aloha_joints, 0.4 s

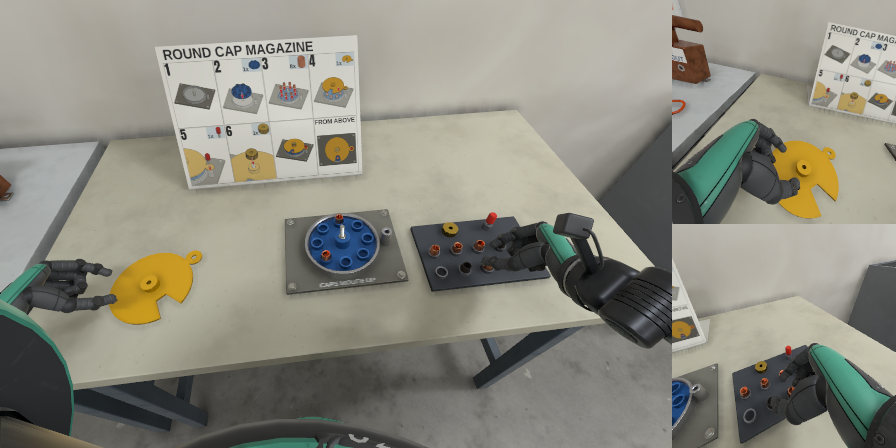R joints 7 64 -31 129 20 -45 98, 443 -166 91, 23 58 -78, 93 -37 0, 15, tips 15 26 124, 15 68 126, 6 44 74, -10 40 66, -21 39 59. L joints -64 20 48 124 90 -30 13, 248 457 64, 50 -51 -70, -71 -71 1, 27, tips 15 -18 125, 15 -76 126, 6 -43 74, -10 -40 66, -21 -39 60. Torso joints 340. Base. Head 13 49. Camera 93 18 532, 61 15 -78, 23 -97 -1
[-1.112, 0.356, 0.839, 2.163, 1.565, -0.524, 0.234, 0.28, 0.015, -0.018, 0.125, 0.015, -0.076, 0.126, 0.006, -0.043, 0.074, -0.010, -0.040, 0.066, -0.021, -0.039, 0.060, 0.121, 1.119, -0.550, 2.245, 0.357, -0.791, 1.708, 0.15, 0.015, 0.026, 0.124, 0.015, 0.068, 0.126, 0.006, 0.044, 0.074, -0.010, 0.040, 0.066, -0.021, 0.039, 0.059, 0.340, 0.000, 0.000, 0.000, 0.235, 0.848]

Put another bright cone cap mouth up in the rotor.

[-1.112, 0.356, 0.838, 2.163, 1.564, -0.523, 0.236, 0.28, 0.015, -0.018, 0.125, 0.015, -0.076, 0.126, 0.007, -0.043, 0.074, -0.010, -0.040, 0.066, -0.021, -0.040, 0.060, 0.137, 1.397, -0.548, 2.089, 0.740, -0.452, 1.453, 0.15, 0.015, 0.026, 0.124, 0.015, 0.068, 0.126, 0.006, 0.044, 0.074, -0.010, 0.040, 0.066, -0.021, 0.039, 0.059, 0.340, 0.000, 0.000, 0.000, 0.235, 0.848]
